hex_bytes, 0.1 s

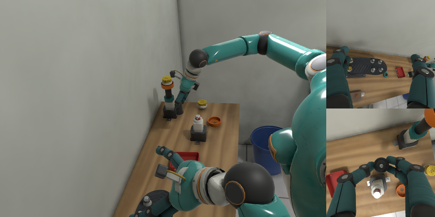R -11 691 1087, -39 91 17, 38 -1 92, 22, tips 0 -20 145, 12 20 146, -12 20 146. L -77 461 426, -69 48 53, 34 -43 83, 126, tips 0 75 145, 12 -74 147, -12 -74 147. Base. Camera 1650, -6 55 83, 99 11 0

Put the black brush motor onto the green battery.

7917E7709800800800F08800800800800800800800800800800800800800800800000800800800800800800800800800800800800
